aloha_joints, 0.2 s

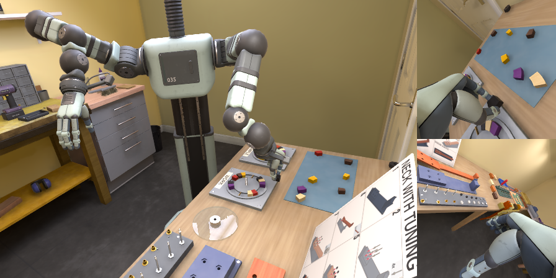R joints 140 45 48 115 57 5 -25, 519 -233 272, 0 0 -100, 100 0 0, 81, tips 13 -10 103, 18 89 104, 3 90 105, -11 90 102. L joints 105 7 22 74 68 -44 101, 455 296 55, 1 0 -100, 77 -63 1, 7, tips 13 -25 104, 13 -51 105, 5 -38 53, -9 -35 47. Torso joints 823. Base. Camera 1124 117 526, -90 -3 -43, 1 100 -9
[1.827, 0.124, 0.386, 1.298, 1.194, -0.760, 1.760, 0.08, 0.013, -0.025, 0.104, 0.013, -0.051, 0.105, 0.005, -0.038, 0.053, -0.009, -0.035, 0.047, 2.445, 0.793, 0.845, 2.013, 0.994, 0.088, -0.433, 1.00, 0.013, -0.010, 0.103, 0.018, 0.089, 0.104, 0.003, 0.090, 0.105, -0.011, 0.090, 0.102, 0.823, 0.000, 0.000, 0.000]

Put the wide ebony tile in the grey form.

[1.758, -0.015, 0.341, 1.085, 1.208, -1.015, 1.857, 0.00, 0.014, -0.039, 0.100, 0.015, -0.037, 0.100, 0.005, -0.037, 0.054, -0.009, -0.035, 0.048, 2.450, 0.794, 0.847, 2.011, 0.997, 0.082, -0.435, 1.00, 0.013, -0.010, 0.103, 0.018, 0.089, 0.104, 0.003, 0.090, 0.105, -0.011, 0.090, 0.102, 0.821, 0.000, 0.000, 0.000]
